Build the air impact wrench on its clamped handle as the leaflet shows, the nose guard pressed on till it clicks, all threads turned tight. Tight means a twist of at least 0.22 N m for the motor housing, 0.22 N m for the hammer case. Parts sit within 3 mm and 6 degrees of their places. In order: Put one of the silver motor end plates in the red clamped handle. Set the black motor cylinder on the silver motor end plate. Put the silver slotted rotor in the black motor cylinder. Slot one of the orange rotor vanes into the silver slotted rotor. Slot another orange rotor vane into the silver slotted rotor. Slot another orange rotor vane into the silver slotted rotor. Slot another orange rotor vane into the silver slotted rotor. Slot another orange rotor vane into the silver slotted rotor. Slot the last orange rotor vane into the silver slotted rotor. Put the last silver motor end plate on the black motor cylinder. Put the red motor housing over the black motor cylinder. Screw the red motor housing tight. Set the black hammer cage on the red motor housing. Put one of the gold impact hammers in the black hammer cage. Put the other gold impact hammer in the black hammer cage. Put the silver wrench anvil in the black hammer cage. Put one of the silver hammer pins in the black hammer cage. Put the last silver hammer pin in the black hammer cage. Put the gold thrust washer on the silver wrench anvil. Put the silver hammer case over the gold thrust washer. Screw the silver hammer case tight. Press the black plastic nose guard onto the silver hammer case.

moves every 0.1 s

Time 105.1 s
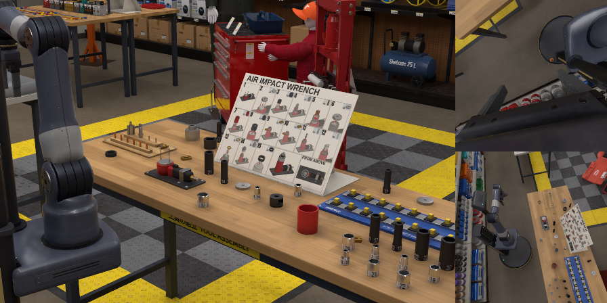C519 R338619748500600500555500416110e386566679

R501499499
R501497499
R501491499e500491500
R501483499e500482500
R501476499e500478500
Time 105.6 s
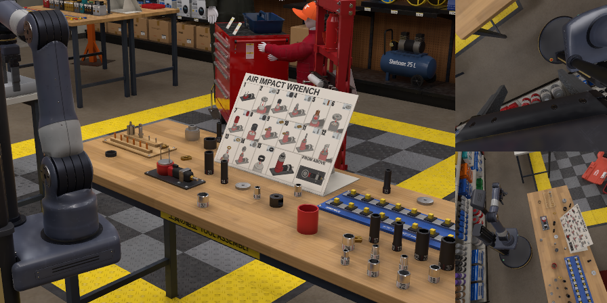C519 R338614748500600500555500416110e386562679

R501473499e500479500
R501474499e500479500
R501478499e500479500
R501481499e500480500
R501481499e500480500
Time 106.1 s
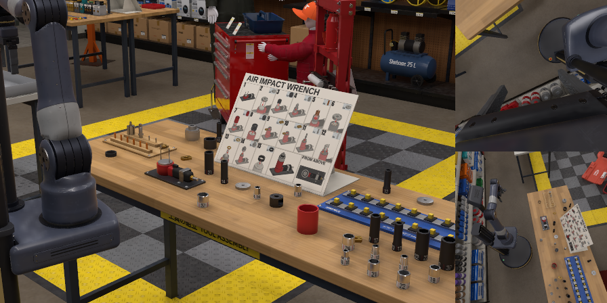C519 R338602748500600500555500416110e386551679

R501482499e500480500
R501487499e500481500
hold
hold
hold
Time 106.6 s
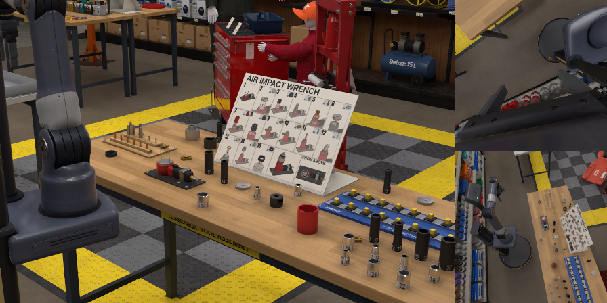C519 R338597748500600500555500416110e386544679

hold
hold
R512502499500500500462
R524507498
R537511497
R545514497
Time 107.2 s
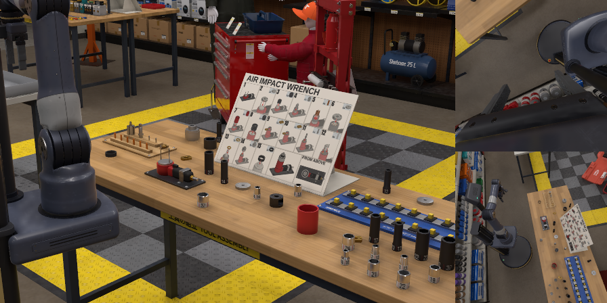C519 R347600747500600500555500416092e390543675

R550517498
R552518497
R552517497
R553517497
R552517497
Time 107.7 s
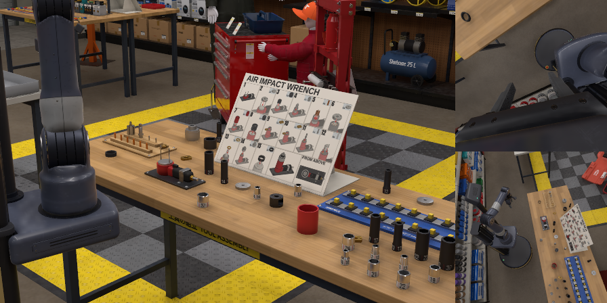C519 R374610746499600500555500416072e395543665

R552517497
R552518497
R552518498
R552517498
R552518497
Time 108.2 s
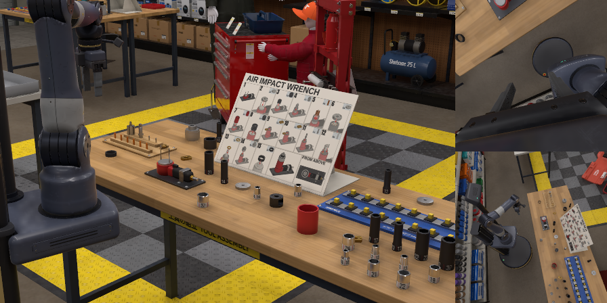C519 R402620744499600500554501416072e394543663

R552518497
R552518498
R552518498
R551518497
R551517497
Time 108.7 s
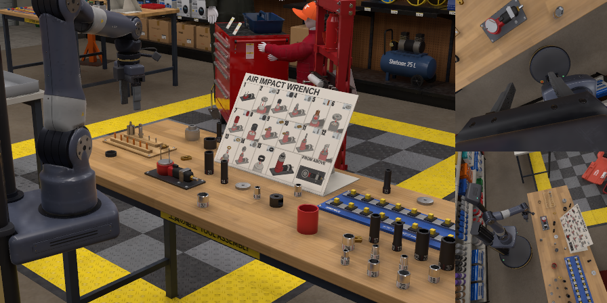C519 R427629743499600500554501416072e396543671

R552518498
R553519498
R552518498
R552518498
R552518498
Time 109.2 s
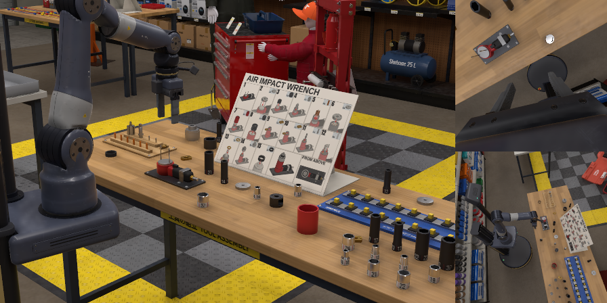C519 R457640741499600500554500416072e408545683

R552519498
R552519498
R552519498
R552518498
R550517498
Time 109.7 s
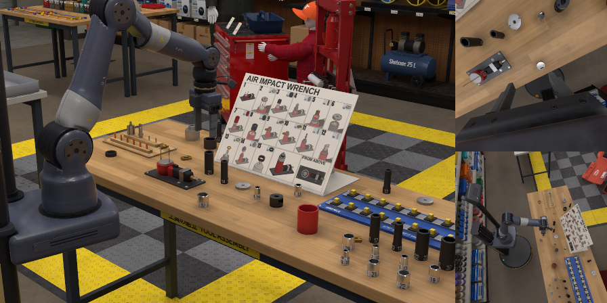C519 R486650739500600500554500416072e427553693

R547517498
R537514498
R526510499
R513504499
hold
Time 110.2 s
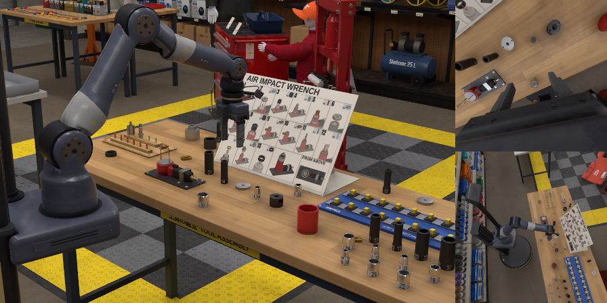C519 R503657739500600500554500416072e440561697

hold
hold
hold
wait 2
R499498499
hold
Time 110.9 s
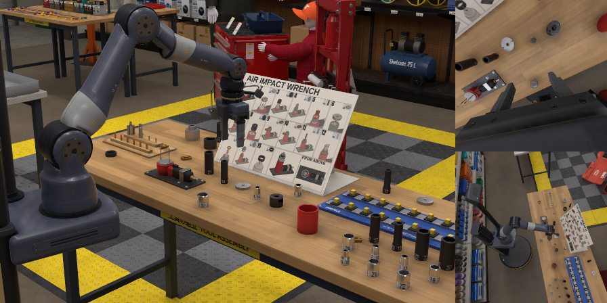C519 R503656739500600500554500416072e440561697

hold
hold
B501498500
B504494502
B509487504
B514480506
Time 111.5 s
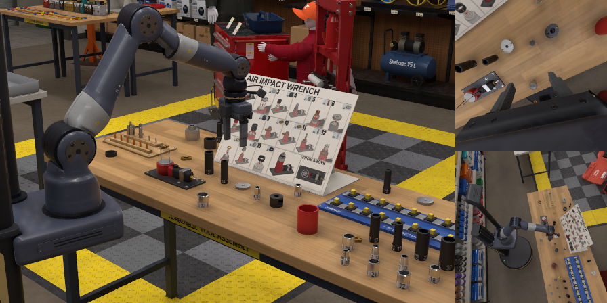C519 R506656738500600500555500417072e443561696

B518473507
B522467509
B525462510
B529457512
B532453514
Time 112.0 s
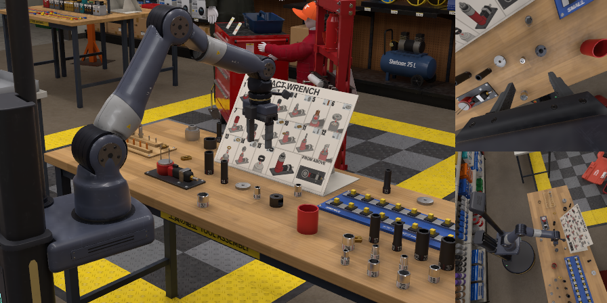C519 R526656733500600500558500419072e462561689

B535449515
B537446515
B539443516
B540442516
B540442516
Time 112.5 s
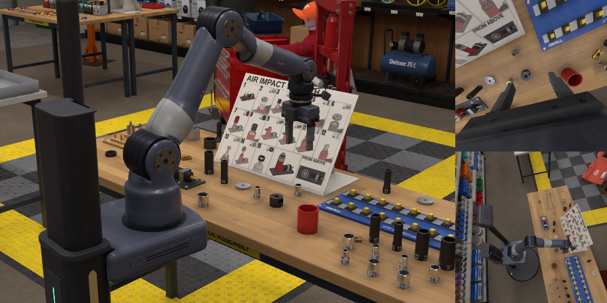C519 R552656729500600500563500422072e494561681

B539443516
B539443516
B538445516
B536448515
B533451514
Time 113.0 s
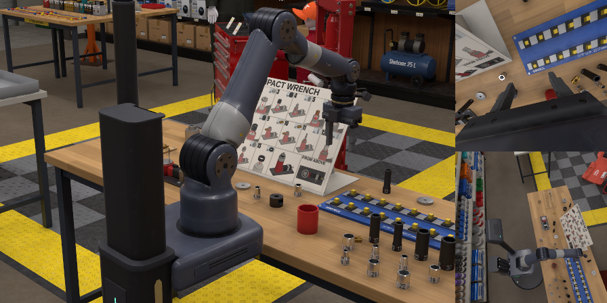C519 R585656725500600500568500426072e527561674

B530455512
B527460511
B523466509
B519472508
B515478506
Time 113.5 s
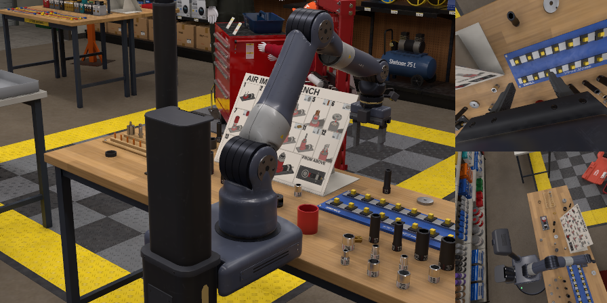C519 R604656724500600500570500429072e549561671

B510485504
B506491503
hold
hold
hold
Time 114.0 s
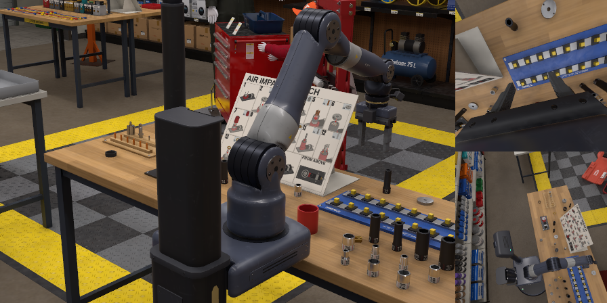C519 R607656724500600500571500429072e554561670

hold
hold
hold
R508503500
R519508502
R531514505
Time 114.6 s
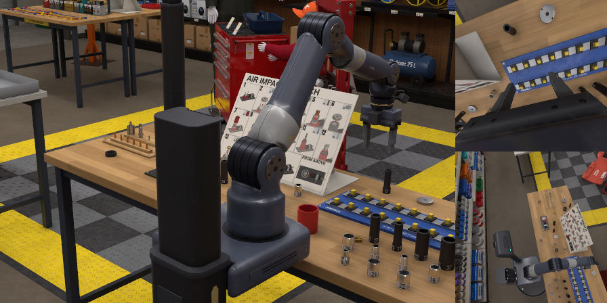C519 R611658725500600500571500429072e557563671

R539517506
R542519507
R544520507
R544520507
R544520507
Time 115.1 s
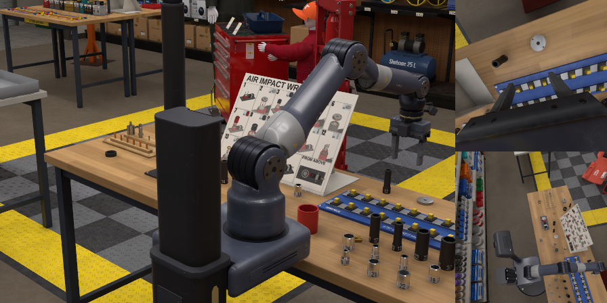C519 R636669729500600500571500429072e573581678

R541520507
R537520506
R529525504
R521532503
R511536502
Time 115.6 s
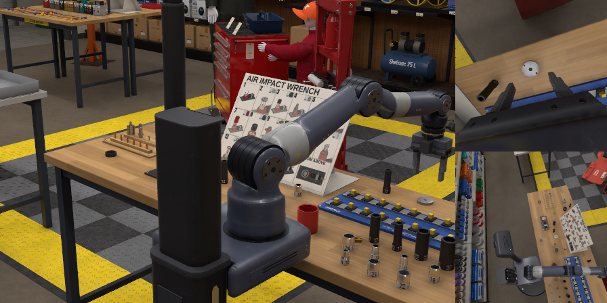C519 R653684732500600500571500429072e586607683

R504537500
R500531499
R499522499
R499511500
hold
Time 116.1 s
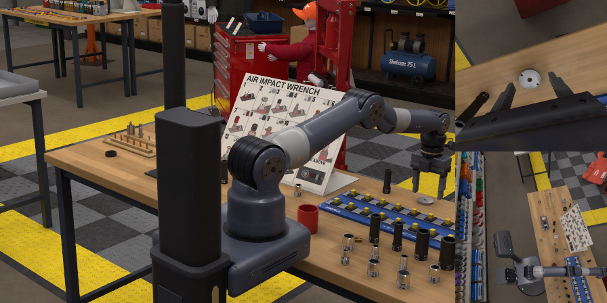C519 R653697732500600500571500429072e588615684

hold
hold
R498505499
R496511500
R497514500
R498513500
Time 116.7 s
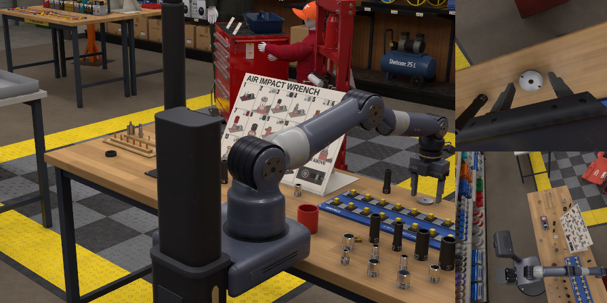C519 R653701732500600500571500429072e588617684

R499508499
hold
R500500499500500500460
R500500499500500500460
R500500499500500500460
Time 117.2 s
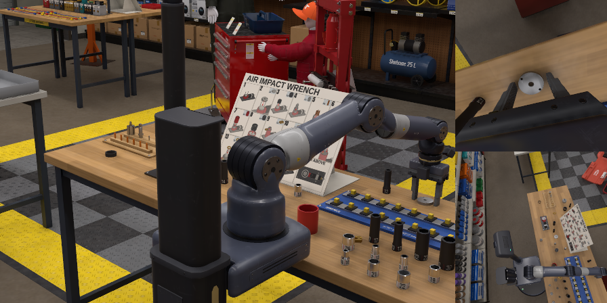C519 R653703732500600500571500429059e588618684

R499500499500500500460
R499500499500500500460
R499500499500500500490
R499500499500500500490
R499500499500500500490
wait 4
R499489500
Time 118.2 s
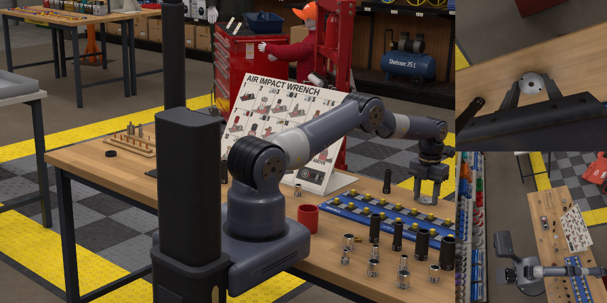C519 R652703732500600500571500429049e588618684

R500477500
R500463500
R499456498
R496454497
R491460496
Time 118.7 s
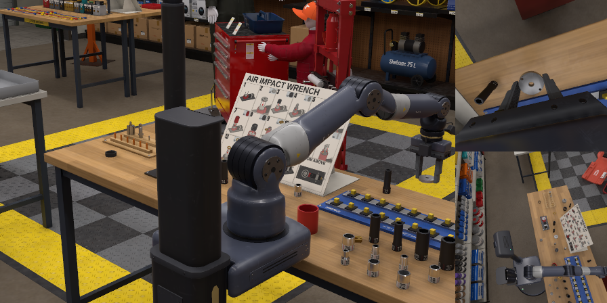C519 R652684732500600500571500429049e586607683

R482470492500498500500
R472478487500496500500
R463487483500494500500
R458493481500491500500
R455497480499489500500
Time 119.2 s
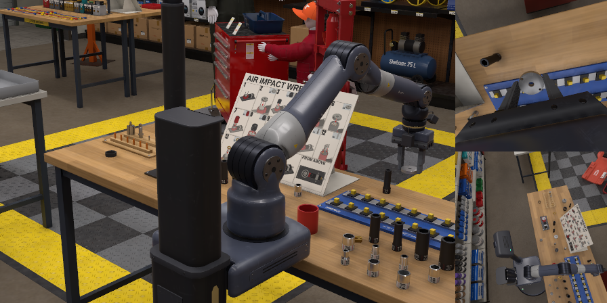C519 R633674724501600501578500438049e575582677

R454498479499488501500
R452497478500486501500
R453497478500485501500
R452497478500484500500
R452498478500483500500
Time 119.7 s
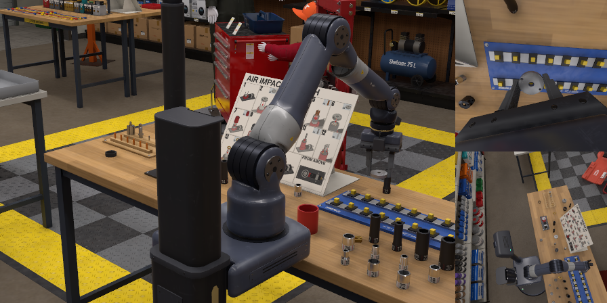C519 R610674714501600500591500459049e560564670

R452497478499483501500
R452497479499483501500
R453497479500484500500
R453498478500485500500
R453498478500486501500
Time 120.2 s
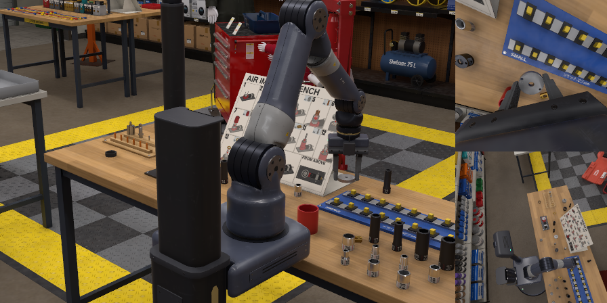C519 R581673702501600500600499492049e544553662

R453497478500487501500
R454497479500489501500
R456498481500491501500
R466498485500494500500
R477499489499496500500
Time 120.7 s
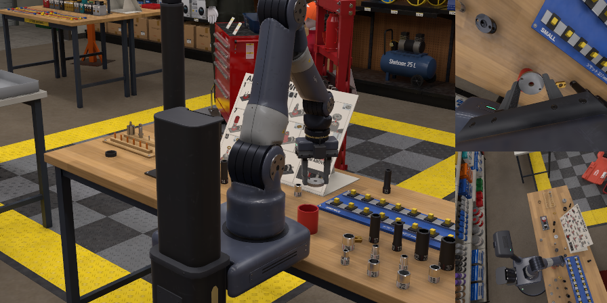C519 R559672693501600500600499509049e530546652

R489499494
hold
hold
hold
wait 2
R501500500
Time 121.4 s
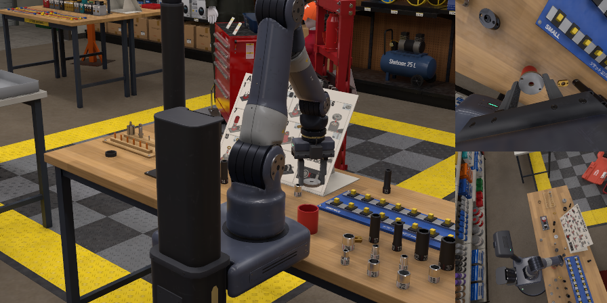C519 R557672692500600500599500510049e529546651

hold
hold
hold
B500502500
B500507500
B499514500
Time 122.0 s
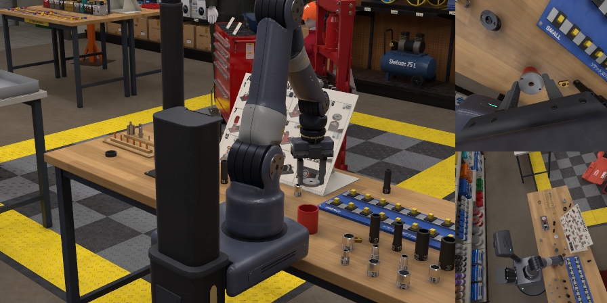C519 R556672693500600500599500510049e528546652

R499500500 B499521500
B499529500
B499536500
B498542501
B498547501
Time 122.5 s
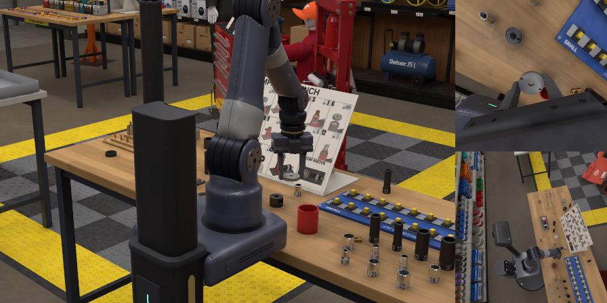C519 R542672706500600500599500510049e516546663

B498553500
B497558500
B497563500
B497566501
B497569501
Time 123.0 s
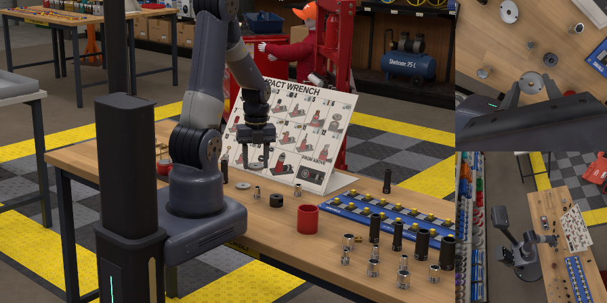C519 R517672729500600500599500510049e491546685

B497569500
B497571500
B497571501
B497572501
B497570500
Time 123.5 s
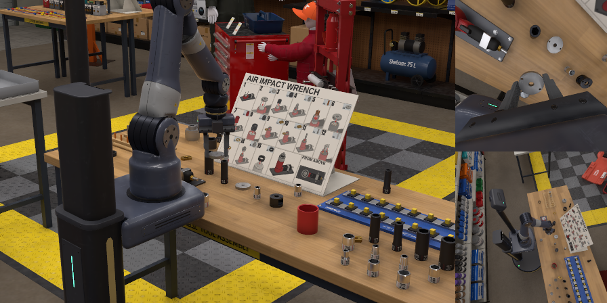C519 R488672755500600500599500510049e463546711

B497568500
B498565501
B498561501
B498557500
B497552500
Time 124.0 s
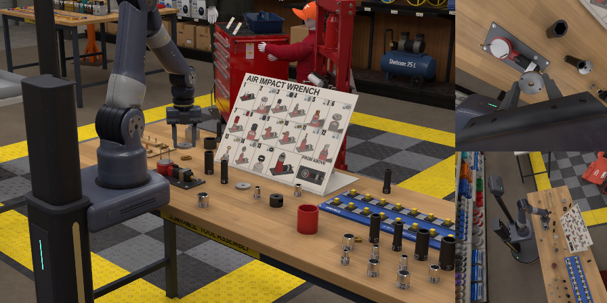C519 R463672778501600500599500511049e437546734

B498547500
B498541500
B499534500
B499527501
B499520501
